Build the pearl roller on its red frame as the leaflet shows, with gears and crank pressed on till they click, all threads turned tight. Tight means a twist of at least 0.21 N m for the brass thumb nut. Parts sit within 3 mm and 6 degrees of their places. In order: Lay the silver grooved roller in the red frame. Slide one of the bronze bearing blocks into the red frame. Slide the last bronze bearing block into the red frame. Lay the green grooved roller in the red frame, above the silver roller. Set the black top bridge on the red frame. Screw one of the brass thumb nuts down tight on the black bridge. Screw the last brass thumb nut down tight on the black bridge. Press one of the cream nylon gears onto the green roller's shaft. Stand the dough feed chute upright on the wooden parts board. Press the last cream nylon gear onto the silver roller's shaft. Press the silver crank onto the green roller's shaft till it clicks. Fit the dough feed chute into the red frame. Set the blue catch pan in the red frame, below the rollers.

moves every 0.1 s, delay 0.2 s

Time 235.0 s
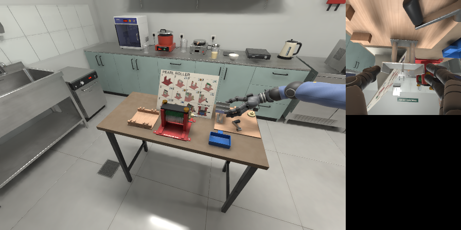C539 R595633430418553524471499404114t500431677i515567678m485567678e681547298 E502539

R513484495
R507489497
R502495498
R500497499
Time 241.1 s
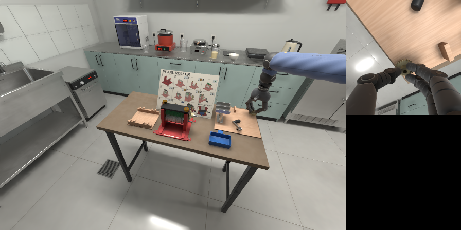C539 R645646441511599509439500579010t500484675i515516677m485517677e655535329 E502539

R490457496497503503500e487475505
R480458491494506507500e483476508
R468461486491509513500t500515493i500488495m500486495e479473510
R457466481489513518500t500517492i500487495m500485494e478473510
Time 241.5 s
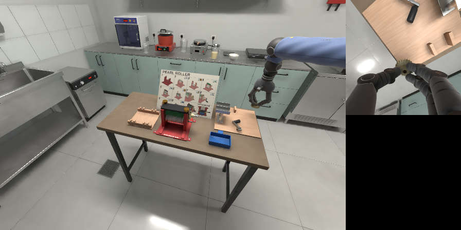C539 R641628440506600504442500581010t500483675i515516677m485516677e651522329 E502539

R450475478488515522500t500518492e484482507
R448485476488515524500t500518492i500485495m500483494e498500501
R449494475489515525500i500485494e513514494
R450499475491515526500e529530485
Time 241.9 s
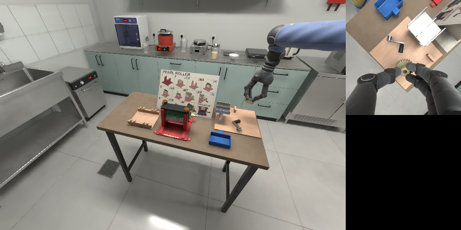C539 R620617431476597490461499592010t500484675i515516677m485516677e648513328 E502539

R449500475493515526500e540543476
R450500474494515526500t500516493i500487495m500485494e546552467
R453499476496514525500t500515494i500488495m500486494
R458498478497513523500t500514494
